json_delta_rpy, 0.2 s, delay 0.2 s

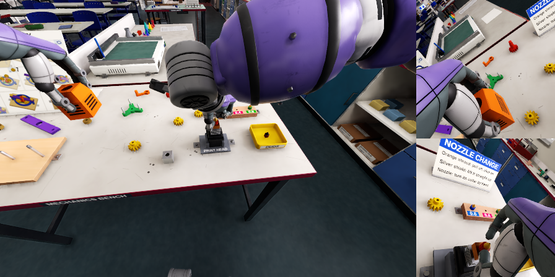R 507 23 97, 8 -3 -100, 92 -39 9, 11, tips 17 29 106, 18 65 108, 7 44 70, -10 41 62. L 427 320 207, 0 0 -100, -97 -24 0, 45, tips 16 -19 125, 24 -78 126, 6 -78 125, -10 -44 55. Camera 196 9 378, 66 8 -75, 12 -99 0

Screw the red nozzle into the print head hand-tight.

{"right": {"position": {"x": 0.2, "y": 0.7, "z": -0.9}, "rotation": {"roll": 0.2, "pitch": -0.1, "yaw": 20.4}, "grip": 0.09, "thumb": {"thumb_x": 0.0, "thumb_y": 2.8, "thumb_z": -0.2}, "index": {"index_x": -0.2, "index_y": -2.4, "index_z": 0.7}, "ring": {"ring_x": 0.0, "ring_y": -0.3, "ring_z": 1.0}}, "left": {"grip": 0.31}}
